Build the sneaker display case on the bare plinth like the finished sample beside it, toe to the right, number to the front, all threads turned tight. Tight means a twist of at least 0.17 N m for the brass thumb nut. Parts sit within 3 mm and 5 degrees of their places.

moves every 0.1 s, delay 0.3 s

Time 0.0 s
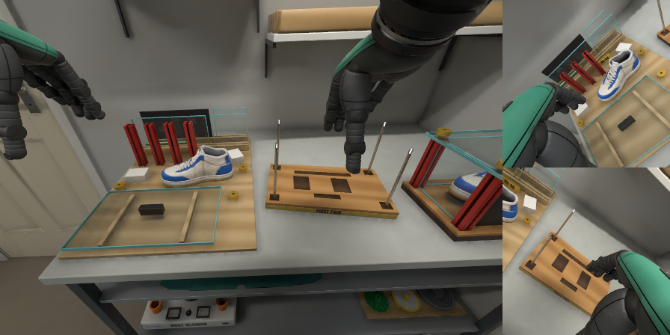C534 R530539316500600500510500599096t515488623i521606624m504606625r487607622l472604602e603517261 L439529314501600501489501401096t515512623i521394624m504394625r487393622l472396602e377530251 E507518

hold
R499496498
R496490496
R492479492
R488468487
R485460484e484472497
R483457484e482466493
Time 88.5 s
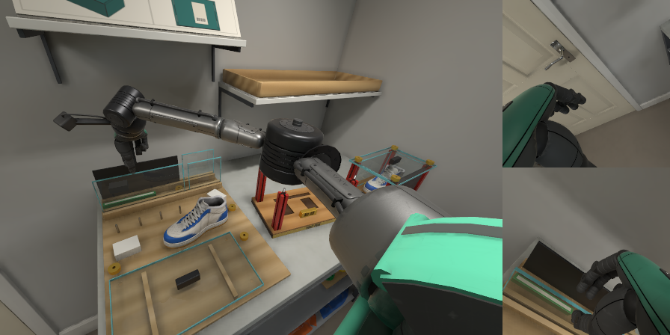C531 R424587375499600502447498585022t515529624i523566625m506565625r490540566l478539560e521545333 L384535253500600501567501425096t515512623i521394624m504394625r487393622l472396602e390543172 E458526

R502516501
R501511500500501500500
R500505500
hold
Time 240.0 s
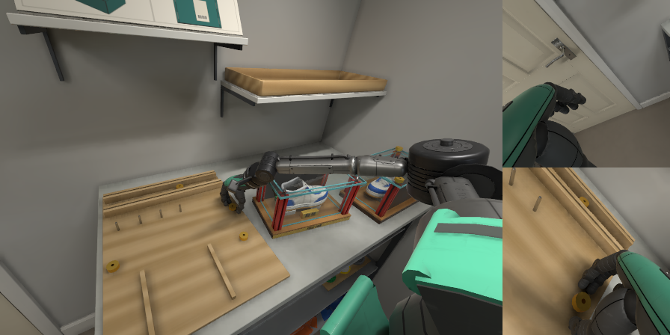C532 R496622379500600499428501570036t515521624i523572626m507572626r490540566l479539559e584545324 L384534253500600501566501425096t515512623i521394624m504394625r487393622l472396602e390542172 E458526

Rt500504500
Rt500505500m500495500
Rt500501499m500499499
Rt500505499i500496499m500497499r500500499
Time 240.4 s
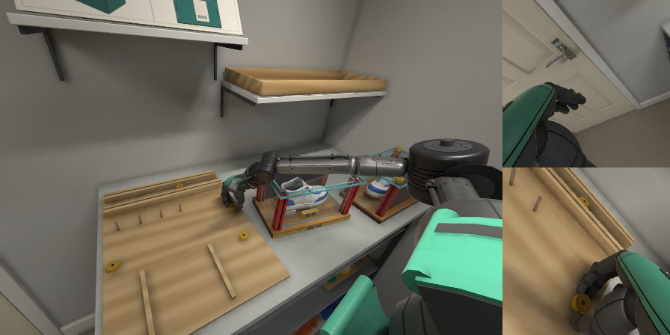C532 R496622379500600499428501570022t515527624i524563625m507564625r490540566l479539559e584545324 L384534253500600501566501425096t515512623i521394624m504394625r487393622l472396602e390542172 E458526

Rt501510497i499494498m499496498r500500497l501500498
Rt501513497i499494498m499495498
Rr500500497l501501497
R500495500t501512497i499494498m500494498r500500497l501500497
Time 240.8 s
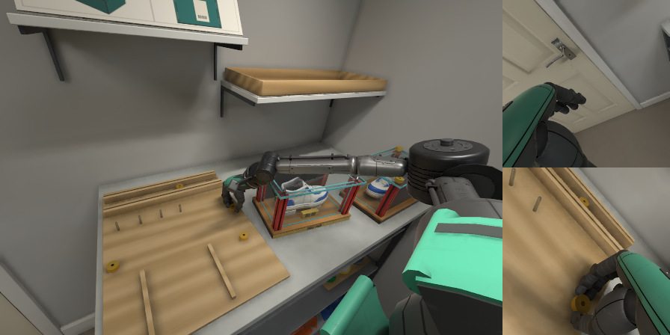C532 R496622379500600499428501570020t515527624i524561626m507562625r490540566l479539559e584545324 L384534253500600501566501425096t515512623i521394624m504394625r487393622l472396602e390542172 E458526

R500488500500498500500i499493498r500500497
R501474499500494500500r500500497l500500498
R503459496500489500500r500500497l500500498
R505448492500484500500
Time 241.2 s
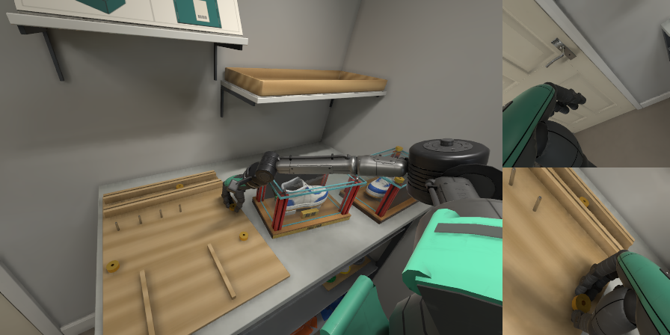C532 R496621379500600499428501570017t515529624i524560626m506562625r490540562l479540556e584545324 L384534253500600501566501425096t515512623i521394624m504394625r487393622l472396602e390542172 E458526

R509445488500481500500r500501498l500501498
R513446483500480500500
R518448479500480500500
R523451477499480500500r499501499l500501499
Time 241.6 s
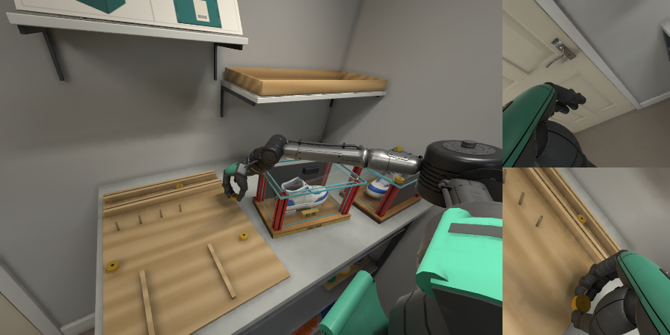C532 R497607377500600500420500559017t515529624i524560626m506561625r491540559l479539554e589544321 L384534253500600501566501425096t515512623i521394624m504394625r487393622l472396602e390542172 E458526

R530454478499480500500
R537461480499479499500e515509483
R543471482499480499500r500501499l500501499e513513482
R546486484499480499500
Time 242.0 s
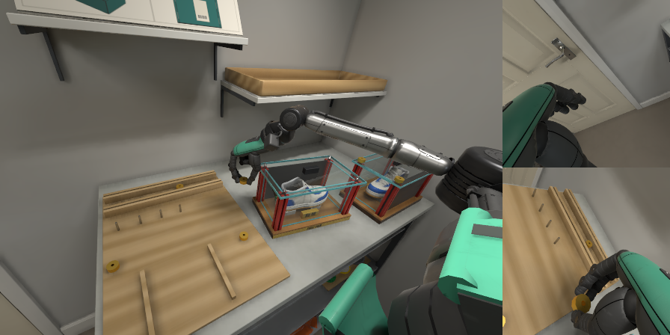C532 R504587370500600500407500536017t515529624i524560626m506561625r490541558l479541552e596545315 L384534253500600501566501425096t515512623i521394624m504394625r487393622l472396602e390542172 E458526

R545501484499481500500
R537513486499483499500
R522517491499488499500
R509514497499493499500
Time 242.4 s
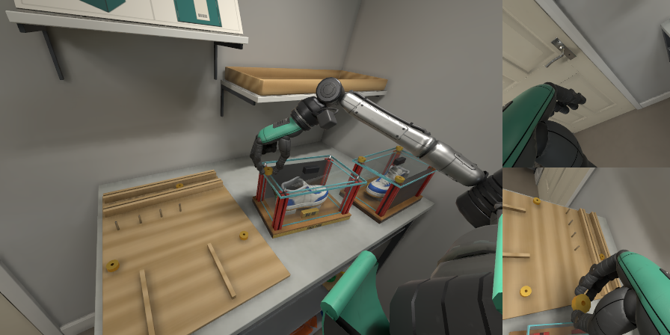C532 R520574362500600500400500509017t515529624i524560626m506561625r490542556l478542551e602549308 L385534253500600501566501425096t515512623i521394624m504394625r487393622l472396602e390542172 E458526

R503509499
hold
R500500500
hold
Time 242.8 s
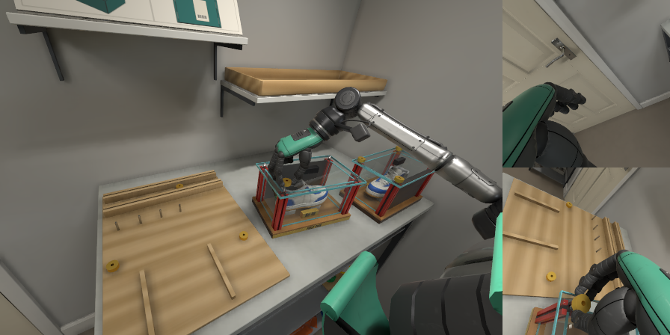C532 R530579359500600500400500491017t515529624i524560626m506561625r490542556l478542551e605552303 L384534253500600501566501425096t515512623i521394624m504394625r487393622l472396602e390542172 E458526

hold
R499502500
R498504499
R498505499
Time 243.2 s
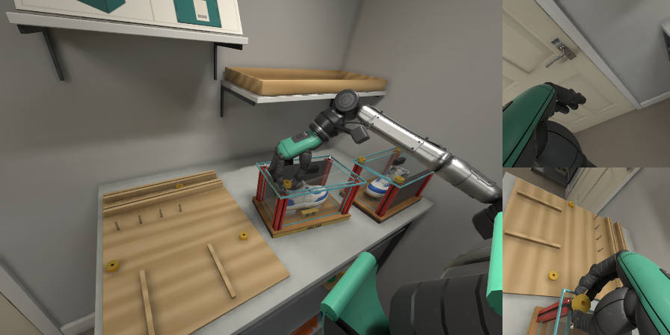C532 R530580359501600499400501490017t515529624i524560626m506561625r490542556l478542551e605552303 L384534253500600501566501425096t515512623i521394624m504394625r487393622l472396602e390542172 E458526

R499505499
R500505500
hold
R500501500
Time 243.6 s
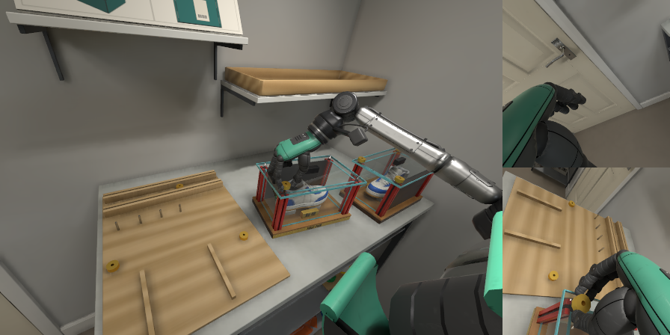C532 R529582358501600499400501490017t515529624i524560626m506561625r490542556l478542551e605552303 L384534253500600501566501425096t515512623i521394624m504394625r487393622l472396602e390542172 E458526

hold
hold
R500499499500509500500t501515496i498493498m500493497r500501500
R501499499500520500500t501521493i498490496m500490495e507510486
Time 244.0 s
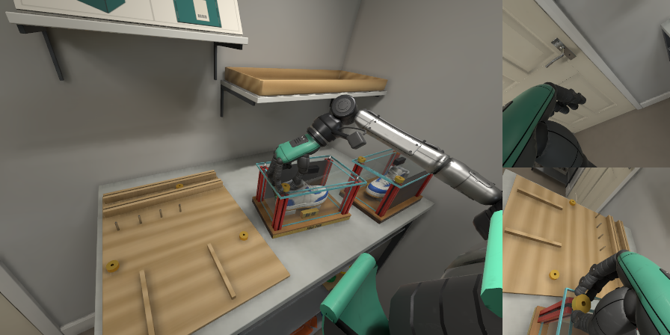C532 R529583358501600499400501490017t515529624i524559625m506561625r490542556l478542551e605552302 L384534253500600501566501425096t515512623i521394624m504394625r487393622l472396602e390542172 E458526

R501499499500534500500t502522492
R501499500500544500500t503521493
R501499500500550500500t504521493e510505478
R500498500500551500500
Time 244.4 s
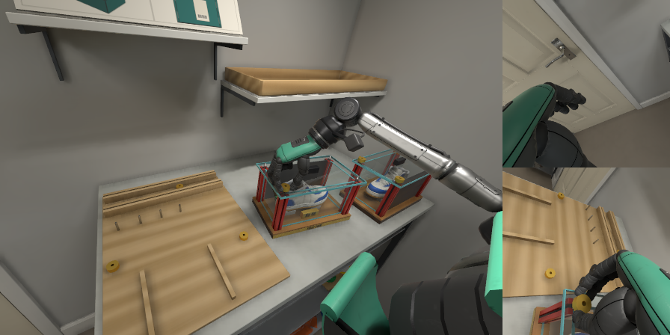C532 R529583358501600499400501508016t513529624i524559625m506561625r490543556l478542551e607554300 L384534253500600501566501425096t515512623i521394624m504394625r487393622l472396602e390543172 E458526

R500498500501551500500e502501493
R500498500501551499500
R501498500501551499500t505520493i497489496m499488495
R501499500500551500500
